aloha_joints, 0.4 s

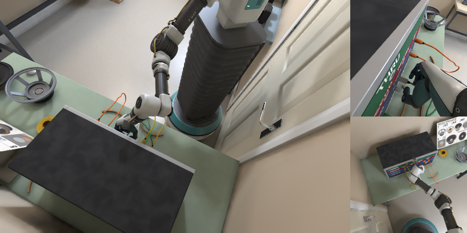R joints 15 45 70 14 -86 130, 399 -666 909, 43 -8 -90, -67 -70 -26, 13, tips 17 27 107, 17 67 108, 6 43 72, -10 41 65, -21 39 59. Torso joints 427. Base. Camera 685 -635 1632, -40 25 -88, 32 94 12
[0.260, 0.784, 1.215, 0.238, -1.504, 2.276, 0.13, 0.017, 0.027, 0.107, 0.017, 0.067, 0.108, 0.006, 0.043, 0.072, -0.010, 0.041, 0.065, -0.021, 0.039, 0.059, 0.427, 0.000, 0.000, 0.000]

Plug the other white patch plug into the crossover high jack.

[0.242, 0.796, 1.241, 0.254, -1.516, 2.286, 0.14, 0.017, 0.027, 0.106, 0.017, 0.067, 0.108, 0.007, 0.044, 0.074, -0.010, 0.040, 0.065, -0.021, 0.039, 0.060, 0.427, 0.000, 0.000, 0.000]
